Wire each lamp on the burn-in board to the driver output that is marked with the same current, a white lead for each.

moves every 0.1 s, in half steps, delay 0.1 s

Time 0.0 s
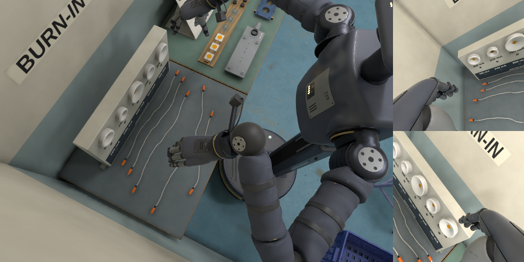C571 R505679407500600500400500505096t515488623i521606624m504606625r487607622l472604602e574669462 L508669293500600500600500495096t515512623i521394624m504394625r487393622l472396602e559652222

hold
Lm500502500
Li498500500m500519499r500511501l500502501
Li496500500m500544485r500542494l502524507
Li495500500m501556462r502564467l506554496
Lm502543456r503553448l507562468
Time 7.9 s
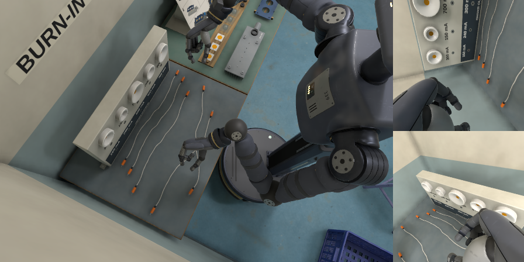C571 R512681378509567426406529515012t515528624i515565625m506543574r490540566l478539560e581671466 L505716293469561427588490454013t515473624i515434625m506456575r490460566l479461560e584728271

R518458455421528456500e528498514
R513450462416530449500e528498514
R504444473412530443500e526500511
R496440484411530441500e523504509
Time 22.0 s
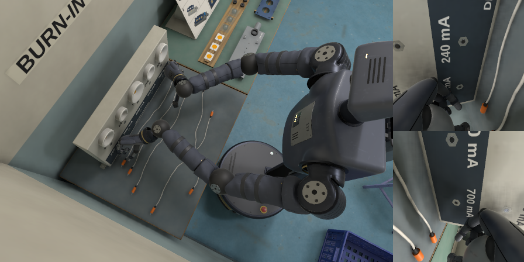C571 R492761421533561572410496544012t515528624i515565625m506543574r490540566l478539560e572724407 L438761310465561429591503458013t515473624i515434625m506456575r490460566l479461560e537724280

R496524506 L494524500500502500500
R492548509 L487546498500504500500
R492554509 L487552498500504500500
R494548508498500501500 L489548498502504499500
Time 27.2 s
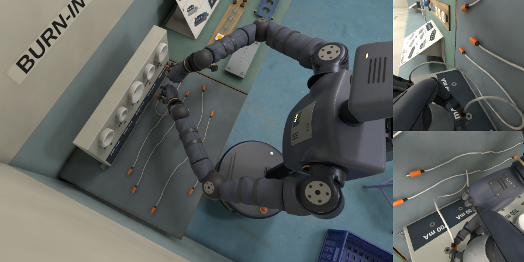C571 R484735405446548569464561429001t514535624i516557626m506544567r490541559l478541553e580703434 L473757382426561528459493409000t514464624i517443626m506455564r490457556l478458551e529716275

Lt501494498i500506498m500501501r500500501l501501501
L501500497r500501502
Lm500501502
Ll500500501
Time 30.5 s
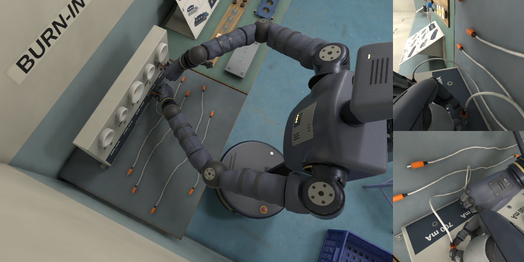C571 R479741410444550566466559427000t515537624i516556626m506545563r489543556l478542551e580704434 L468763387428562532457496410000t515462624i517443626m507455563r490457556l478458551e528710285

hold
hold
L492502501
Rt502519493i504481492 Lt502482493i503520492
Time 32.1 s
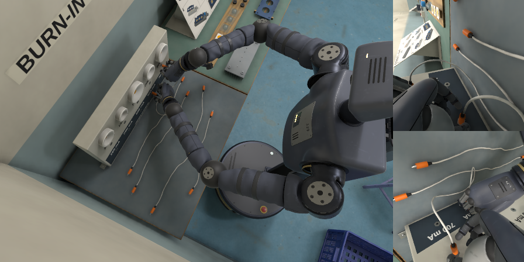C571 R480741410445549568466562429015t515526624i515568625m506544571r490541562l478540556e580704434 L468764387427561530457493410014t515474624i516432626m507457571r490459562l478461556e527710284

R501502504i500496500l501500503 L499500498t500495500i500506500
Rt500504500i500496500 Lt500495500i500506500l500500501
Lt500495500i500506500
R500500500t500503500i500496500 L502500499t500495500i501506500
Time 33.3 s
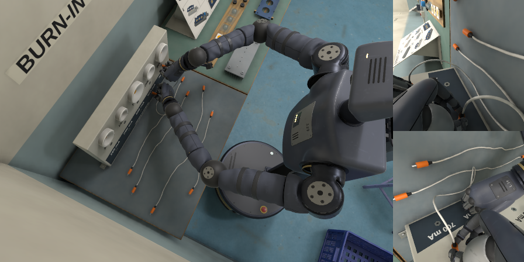C571 R479741410445549568467562429000t516536624i516557625m506544573r490540565l479539559e579704434 L468764387427562530457493410000t515464624i516444625m507457571r490460563l479461557e527710285

R490500508496500501500i506473486m500500497r500500497l501501498 L490500501502500499500t504470486m500500497r500500497l500500498
R491498510485500507500m500500497l501501498 L487500500515500493500
R491498511475502513500m500500497r500500497l501501498 L487500498528500488500m500500497r500499497l500500498
R490498514468502517500 L487500498533500487500
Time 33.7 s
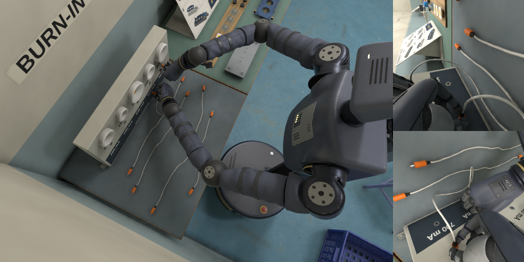C571 R479741411444551565466558426000t516537623i516557625m507544570r490540562l479540556e580704434 L468763387429562533457498410000t515464624i517444626m507457567r490460559l479460554e528711285

R490498514466500518500m500500497r500501497l500500498 L484500497530500488500m500500497l500499498e524532502
R491498516466500518500 L485500501506498498500
R489498516472500516500 L487500506480498511500m500499498r499499499
R487500513495500504500t502527488m500500497r500501498l500501498 L488500508470500517500
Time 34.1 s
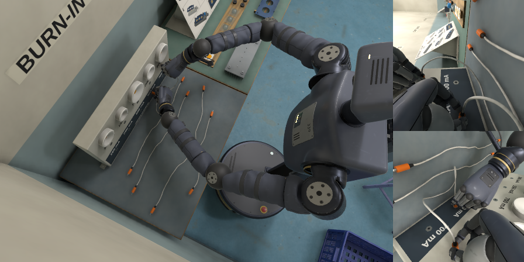C571 R479741411438559552460533415000t516537623i516557625m507544567r490541559l479540553e588705438 L467763387434561543457516411000t516464624i517444626m507456564r490459557l479460552e531716284

R484502510520502491500 L485500507471500514500
R484502508532502487500 L484500503495498504500t503471487m500499499r500498499l500499499
R484502508533500487500m500501498r500501499l500501499 L483500499520498491500
R484502508535500484500 L482500498531498485500
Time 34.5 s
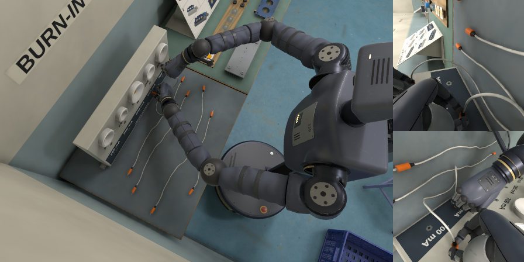C571 R479741411440557556461541417000t517537624i516557625m507544564r490542557l478541552e586705437 L467763388429562533456499410000t517464624i517444626m507455563r490458556l478459551e527708286

R484502508535502484500 L480502498530498488500
R484504510533502487500 L484502501506498500500
R484502510528500488500 L485500507480498511500e474460505
R485500511506500498500e489490499 L486502509470500517500e462432513
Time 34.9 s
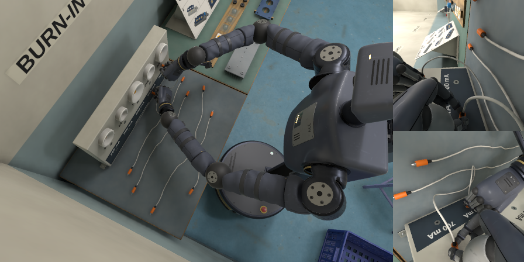C571 R479741411446548569468564430000t517537624i516557624m507545562r490542556l478542551e578703432 L467763387434561543457515411000t517464624i517444626m507455563r490457556l478458551e531715285

R487498513486502509500 L487502506470498517500e468432519
R488500515486502509500 L485502505480498511500e485458518
Lt500471487
hold
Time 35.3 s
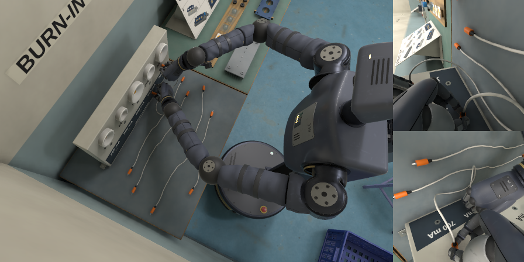C571 R479741411445549568467562429000t517536624i516557624m507545562r490542556l478542551e578703433 L467763388427561531456493410000t519464624i517444625m507455563r490457556l478458551e525703287

hold
R492500507t500515495i503486495 L490500501t499485495i502516494
R497500503t499500500i500499500 L496500501t501500500i500501500
R499500503t500499500i500501500 L498500501t500501500i500499500
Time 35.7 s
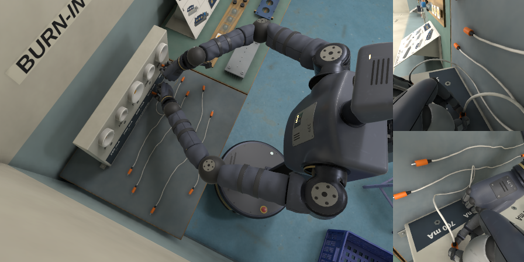C571 R479741411445549568467562429000t517536624i516557625m507545562r490542556l478542551e578703433 L467763388427562531456493410000t518465624i516444625m507455563r490457556l478458551e524703287

Rt500498500i499503500 L498500501t500502500i500497500
R500500500t500497499i499503499 L502502499t500503499i500496499
R501502497t499492500i499507500m500500502r500499502l500499501 L507502496t499507500i500491500m500500502r500501502l500501501
Ri499508500m500497504r500499504l501498505 Lt497508500i499491500m500503504r500503503l501502505
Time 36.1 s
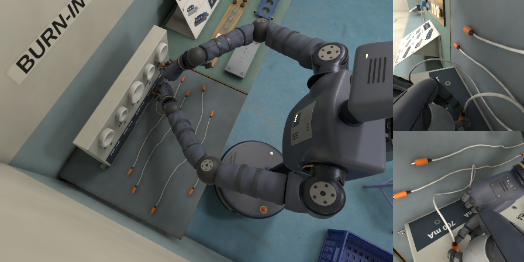C571 R478741411445549568466562429004t517533624i516560625m507545562r490542556l478542551e579703434 L467763388427561530457493410005t519468624i516441625m507455563r490457556l478458551e523702286

R501500497i500506501m500499505l500499503 L502500499t497505500m500501505r500501505l500501504
Rt499498500m499499508r500499507l501498506 Lm499502508r500501503l501502504
Rr500499505 Lm500500503r500500502l501501504
Rt499505500i499497500m500500506r500499505l501499505 Lt499499500m500500502r500499504l501501504
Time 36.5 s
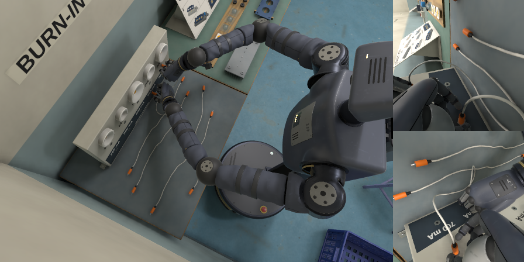C571 R479741410445548568466562429014t516526624i515567625m507543568r490541561l478540555e579703434 L468763387427561530457493410015t516474624i515432625m507457568r490459560l478460555e523702285

R502498499i500495500 Lm500500502r500500504l500499503
Lm500501503l500500502
R502500499t500503500i500495500 Lm500500502
Rt500503500i500495500 Lm500500502r500501501
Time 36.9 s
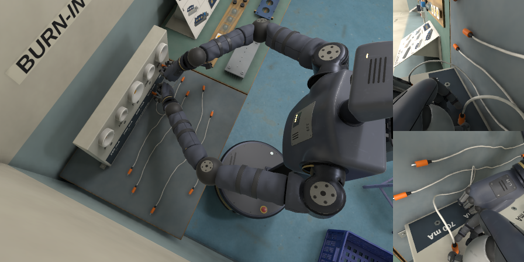C571 R479741410445549568466562429008t515531624i515564625m507543574r490540566l479539560e579703434 L468763387427561530457493410014t515474624i515432626m507457572r490459564l478461559e523702286

Rt500503500i500495500 Lr500501501
Rt500503500i501495500 Lm500499502
Rt500504500i501495500 Lr500500501
Rt500500499i500498500
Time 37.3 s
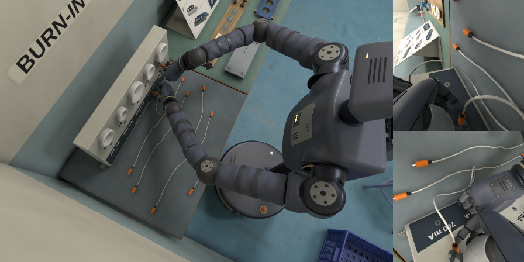C571 R479742410445549568466562429003t515533624i516559626m507543574r490540566l479539560e579703434 L468763388427561530457493410014t515474624i515432626m507457573r490460565l479461559e523702286

Rt501511496i502488495m500500499r500500499l500500499
Rt502522491i504478489m500500497r500500497l500500497
Rt504530487i506471485
Rm500500497r500500497l501500497
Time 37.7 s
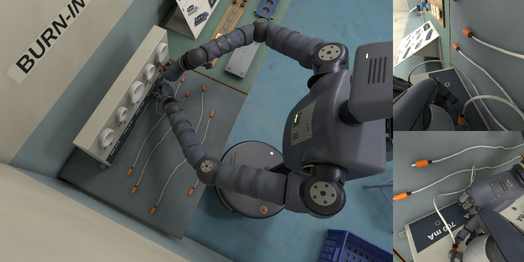C571 R479742411445549568466562429000t515535624i516556625m507544573r490540565l479539559e579703434 L468763388427561530457493410014t515474624i515432625m507457574r490460566l479461559e523702286

Rt503526489i504476488m500500497r500500497l501501497
Rt502517494i503484493m500500497r500500497
Rt502512496i502488495m500500497r500500497l500500498
Rm500500497r500500497l500500498
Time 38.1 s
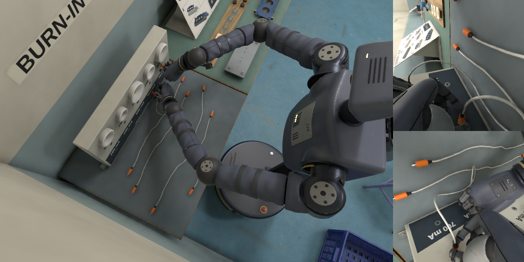C571 R479742411445548568466562429000t515536623i517556625m507544569r490540561l479540555e579703434 L468763388427561530457493410014t515474624i515432625m507457574r490460566l479461559e523702286

Rm500500497l500500498
Rt502512496m500500497r500501498l500501498
R499498498
Rm500501498r499501499l500501499
R496498501
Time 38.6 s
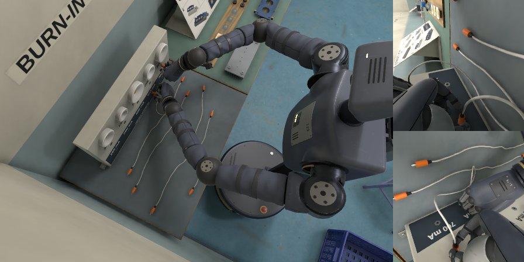C571 R479741410445549568466562429000t515535624i516557625m507544564r491541558l479541552e579703434 L468763388427561530457493410014t515474624i515432625m507457574r490460566l479461559e523702286

R492498503m500501498r499501499l500501499
R491498505t502513496i502486495
R491498505496500501500t502517494i503483493r500501499
R490498508485500507500t501519493i503480492r500502499
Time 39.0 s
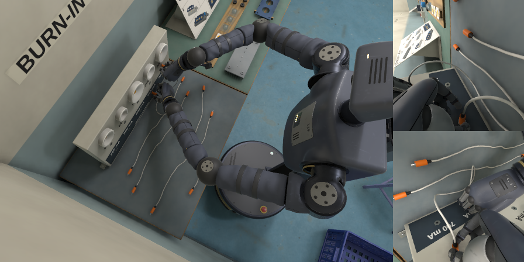C571 R479741410445549568466561429001t516535624i516556625m507545563r490541557l478542551e578703433 L468763387427561530457493410014t515474624i515432625m507457574r490460566l479461559e523702286

R491498511475500513500t502522491i504478490
R492498513468500517500t501525489i502475487
R493500511471500514500t501527488i500472485
R489500510495500504500i504472485
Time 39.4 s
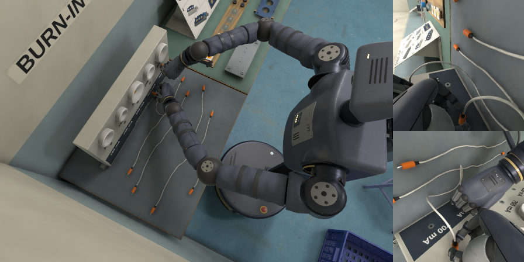C571 R478741411441556558462543418000t517536623i517556625m507545562r490543556l478542551e583704436 L468763387427561530457493410014t515474624i515432625m507457574r490460566l479461559e523702286

R485500507521500493500
R485500505532500487500
R485500507530500488500
R489500510508500497500
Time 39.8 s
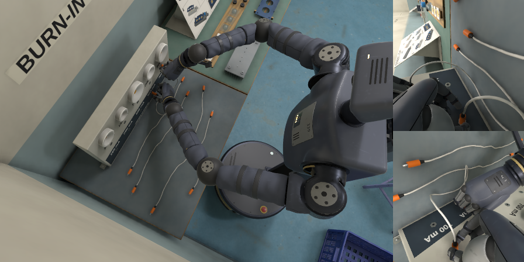C571 R478741410444552564465556425000t519536623i517556625m507545562r490543556l478542551e581704435 L468763387427561530457493410014t515474624i515432625m507457574r490460566l479461559e523702286

R490498514482502510500
R491496516470502517500
R490496514472500516500
R489498512495500504500t499527488i505473486
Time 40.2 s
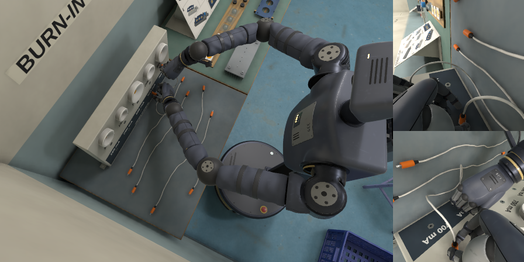C571 R478741411441556558462543418000t519536623i517556625m507545562r490543556l478542551e583704436 L468763387427561530457493410014t515474624i515432625m507457574r490460566l479461559e523702285

R488500508521500493500
R487500506532500487500
R489500506532502487500
R490500508521502493500
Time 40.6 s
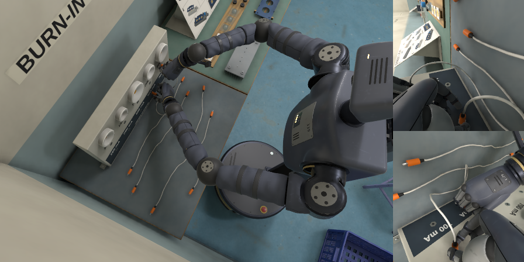C571 R477741411444552564465556425000t519536624i516555625m507545562r490543556l478542551e581704435 L468763387427561530457493410014t515474624i515432625m507457574r490460566l479461559e523702285

hold
Rt498528487
R491498510502500499500
hold
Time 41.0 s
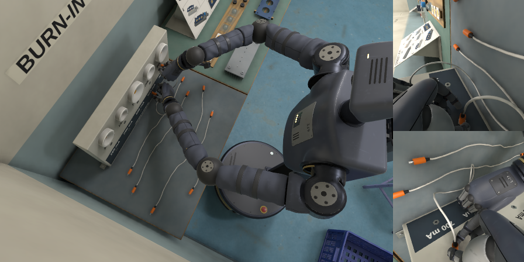C571 R477742411445549567467561428000t518536623i516556625m507545562r490543556l478542551e578703433 L468763387427561530457493410014t515474624i515432625m507457574r490460566l479461559e523702286

hold
R496498506t498521491i504479490
R499500503t499507498i501493498
R498500501t500499500i500501500
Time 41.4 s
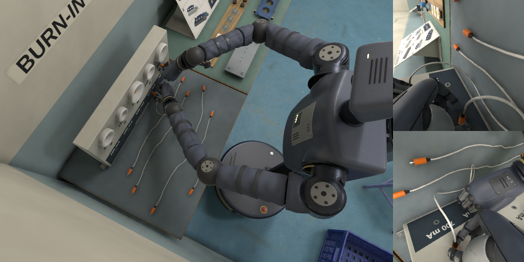C571 R477742411445549567467561428000t518535624i516556625m507545562r490543556l478542551e578703433 L468763387427561530457493410014t515474624i515432625m507457574r490460566l479461559e523702286

R500500500t501498500i500502500
R506498498t501497500i500503500
R511498496t500497500i499504500
Rt498494500i499509500m500499505r500498504l501498502
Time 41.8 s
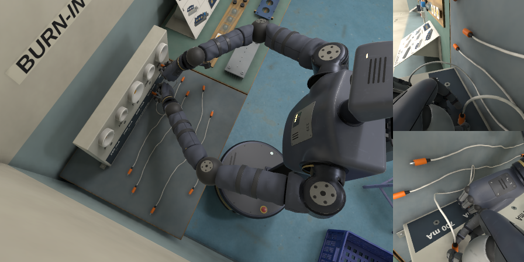C571 R478741410445549568467561428005t518532624i516559625m507545562r490543556l478542551e578703433 L468763388427561530457493410014t515474624i515432625m507457574r490460566l479461559e523702286

Rm500499504r500499503l500499503
Rt497496500m499499508r500498507l501498506
Rm499500503r500500504l500499505
Rt499504500i500497500m499500507r500499506l501499505
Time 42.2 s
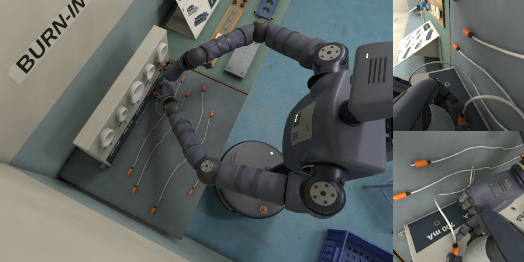C571 R479741410445549568467561429014t516527624i515567625m506544568r490541561l479540555e579703434 L468763388427561530457493410014t515474624i515432625m507457574r490460566l479461559e523702285

R500500500m500500505
R498500501r500499503
Rt499503500i500496500l500500501
Ri500496500
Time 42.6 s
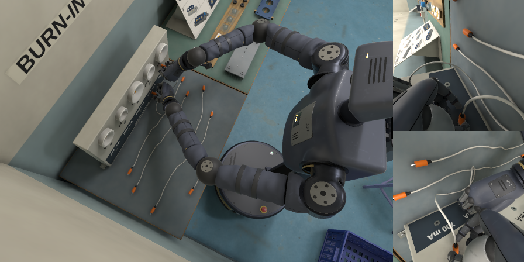C571 R479741410445549568467561429008t516531624i515564625m506543574r490540566l479539559e579703433 L468763388427561530457493410014t515474624i515432625m507457574r490460566l479461559e523702285

Rt499502500i500496500
Rt500503500i500496500
Ri500496500
Rt500503500i500496500
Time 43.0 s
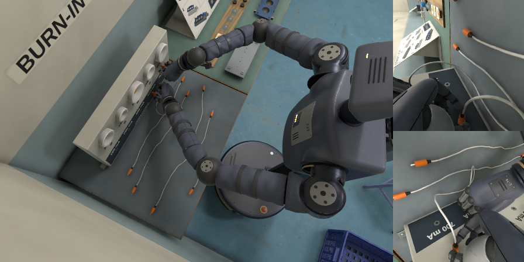C571 R479741410445549568467561428003t515534624i516560625m506543574r490540566l479539560e579703433 L468763388427561530457493410014t515474624i515432625m507457574r490460566l479461559e523702286

Rt500499500i500495500
R501500502t501509497i502490496m500500499r500500499l500500499
R497500505t503520492i504480491m500500497r500500497l501500497
R494500506t504530486i506473485
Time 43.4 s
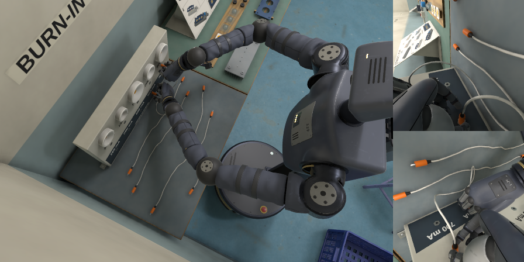C571 R479741410445549568467561428001t515534624i516557625m506544574r490540566l478539559e579703433 L468763387427561530457493410014t515474624i515432625m507457574r490460566l479461559e523702285

R491498505t504529487m500500497r500500497
R491500505499500503500t503528488m500500497r500500497l501500497
R490498508486500509500m500500497
R491496510473500513500i505474487m500500497r500500497
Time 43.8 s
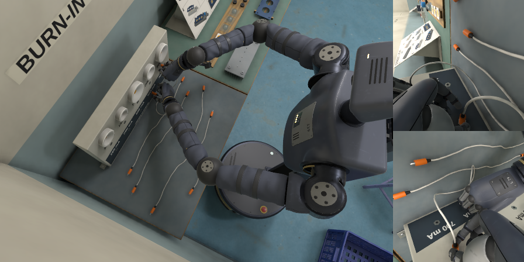C571 R478742411445550567466560427000t516536623i516556624m506544570r490540562l479539556e579703433 L468763387427561530457493410014t515474624i515432625m507457574r490460566l479461559e523702286

R491496511467500515500m500500497r500500497l500500498
R489498512472500516500
R489500510495500504500m500500497r500501497l500501498
R485500507520500491500
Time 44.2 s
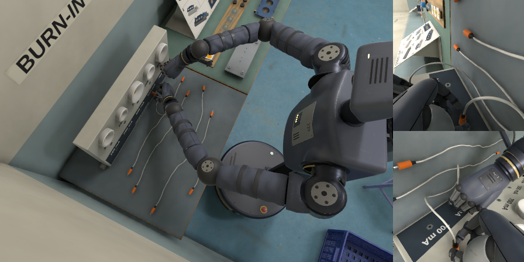C571 R478741411440557556461541417000t516536623i517556625m506544566r490540559l479539553e585705437 L469763388427561530457493410014t515474624i515432625m507457574r490460566l479461559e523702286

R483502506532500487500m500500497l500501499
R485502505530500488500
R485500507506500498500m500501498r499501499l500501499
R489496510482500510500
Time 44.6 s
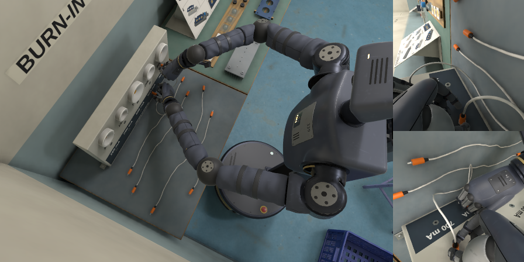C571 R477742411444551566466558426000t518536624i517555624m506544563r490541557l479541552e579703434 L468763387427561530457493410014t515474624i515432625m507457574r490460566l479461559e523702286

R491494510470500517500
R491494510472500516500t500528487r500502499l500501499
R489496506496500506500
R489494499519500494500i504475487
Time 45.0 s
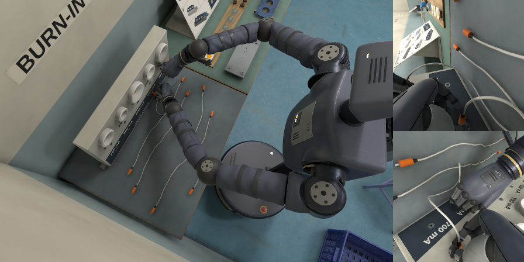C571 R477743413441557557461541418000t519544621i518550623m506545563r490542556l478542551e585705436 L468763388427561530457493410014t515474624i515432625m507457574r490460566l479461559e523702286

R492488488530500488500t500519491
R492488488532500487500
R492490490521498493500t496494502i499504501m500499512r500497510l501497509
Rt496506498i501493497m500499509r500498508l501497507
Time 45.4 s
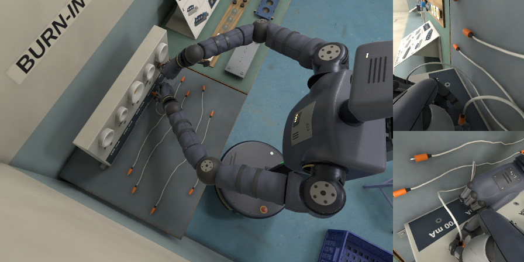C571 R477743413446550567466561428000t521544621i518551623m506545563r490543556l478542551e579704433 L468763388427561530457493410014t515474624i515432625m507457574r490460566l479461559e523702286

Rt495496502i499503501m500499510r500498509l501498508
Rt497510497i501490496m500500501r500500501l500500501
Rt499512496i502489495m500500499r500500499l500500499
R497496497t500505498i501496498
R499498498t501499499i500501500
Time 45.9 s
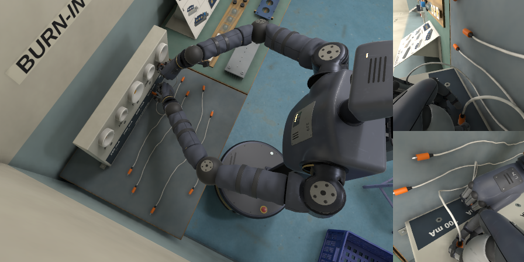C571 R476743413445549568467562429000t519541623i517552624m506543572r490540564l479539558e578703433 L468763388427561530457493410014t515474624i515432625m507457574r490460566l479461559e523702285

R502500499t500497499i499503500
R503500497t500496500i499504500
R511494488t500496500i500505500
R519492481t498489501i499511501m500500502r500500502l500500501
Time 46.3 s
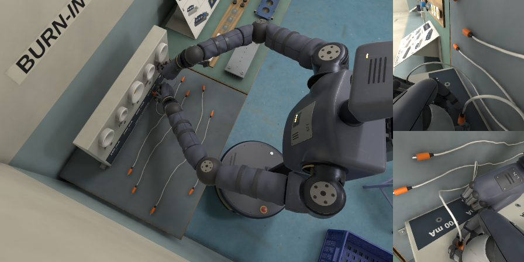C571 R476743413445549567467561428000t519539622i517555624m506544571r490540563l479539557e578703433 L468763387427561530457493410014t515474624i515432625m507457574r490460566l479461559e523702285

R514494485t496488501i498513501l500500502
Rt495488501i498509501m500500502r500500502
Rt497495501i499503501m500500501
Rt499500501m500500501r500500501
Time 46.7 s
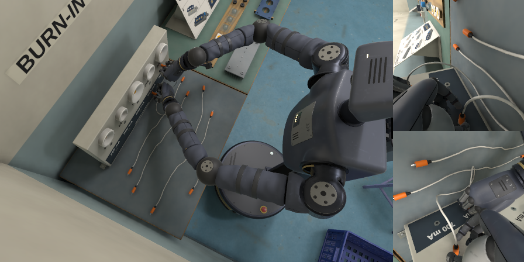C571 R479741410445549568466561428014t516526624i515567625m507544573r490540565l478539559e579704434 L468763387427561530457493410014t515474624i515432625m507457574r490460566l479461559e523702285

R502498499t500503500i500498500l501500501 L502498499
R509490490498502501500t501509498i501493498l501500500 L511488494504498499500t501494499i501507499m499500499r500500499
R517482482497506503500t500501500i500499500l500500501 L521480487505496496500t500499500i500502500m499500500r499500500
R523484480494510508500t500507499i501493499m500500499r500500499l500500499 L526480476507492496500t501492498i501509498m500500499r500500499l500500499
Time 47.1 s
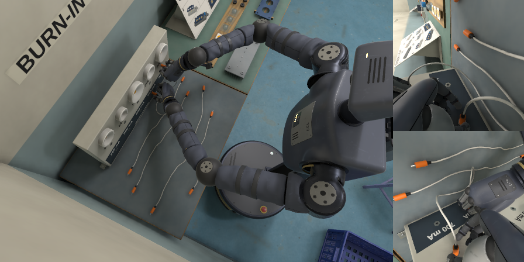C571 R480741410445549568466561428012t515528624i515566625m507543574r490540566l479539559e579704434 L469762387427561531457494410013t515473624i515433625m507457574r490460566l479461559e523702284

R524486483491514511500t501513497i502487496m500500497r500500497l500500497 L525482468511486496500t499502500i499498500m500500501r500500501l501500500
R526488489488520515500t499498501i499502501m500500501r500500501l501500500 L524482460516478497500t499502501
R530488490487524517500r500500501l500500501 L524480452520474495500l500500501
R532488489486526520500t499490502r500500502l500500502 L523480444522470497500t500502501
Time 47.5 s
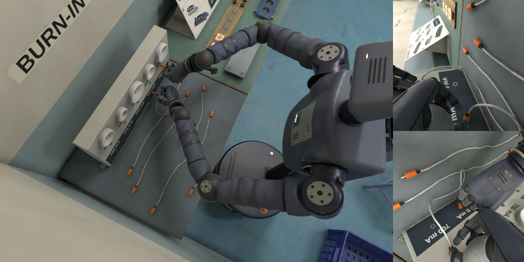C571 R485738406448549570454553429000t516537622i517556623m507543572r490540564l479539558e583706435 L475758381426561528467503406009t515470624i515436625m506457574r490460566l479461559e527713271

R532490489484526522500i500504500e525516504 L522482442523470499500
R530492490484524522500 L519484445523470499500
R527494493484524522500 L516486446523470501500
R526498495487526523500 L509492446522470501500
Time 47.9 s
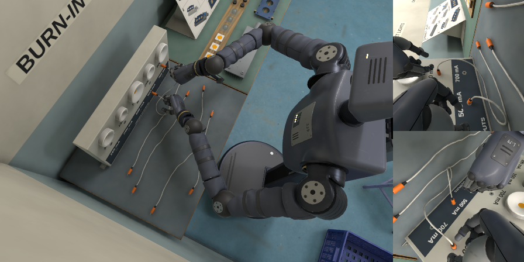C571 R492735404454550573433535434012t515528624i515566625m507544575r490540566l479539560e588710436 L479754368422559522489521403012t515472625i515435625m506457575r490460566l478461560e542731260

R523500494489528523500 L503494446520468502500
R521502495489528523500 L496496444518468502500
R518506496491528522500 L487500443516468503500
R515510499492528520500 L479504444512466504500
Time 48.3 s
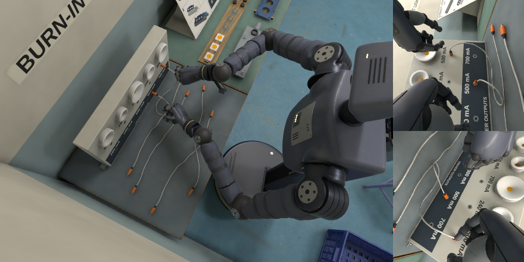C571 R498735403461550577417516447013t515527624i516566625m507544575r490540566l479539560e593716433 L480752355418556512511536407012t515472625i515435625m506457575r490460566l478461560e561743259

R511514501493530517500 L471506446506466504500
R510516503494532515500 L465510446500466500500e540512537
R506520504498532511500 L459512446495464497500e511502526
R500524506498532507500 L456512445492464496500e483494512
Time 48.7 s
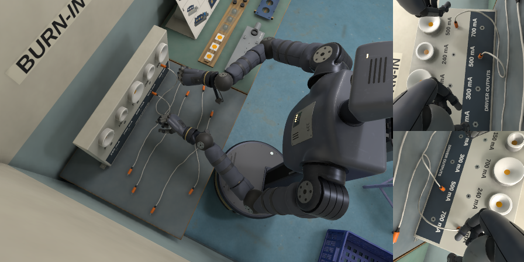C571 R501738403472550582406501467013t515527624i516566625m507544575r490540566l479539560e593723427 L473753342417555494533541415012t515472625i515435625m506457575r490460566l478461560e573748265

R496528506497530503500 L457510447490466495500e463488502
R492528509496530501500 L457510447487468492500e451482498
R491530511496530501500 L457508449485468488500e442478498
R489532512496530499500 L457508449485468486500e436472498
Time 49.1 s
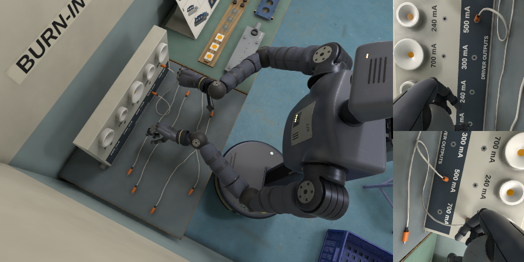C571 R501744405490552585400497491013t515527624i516566625m507544575r490540566l479539560e589728419 L464756329424557468556533424012t515472625i515435625m506457575r490460566l478461560e567746266

R487534513495530497500 L458510451484468484500e432468500
R486532513494528500500 L455510450486468484500e434464503
R486534515494528500500 L455508448488468483500e444466515
R489534516494528500500 L457508449490468484500e458470527
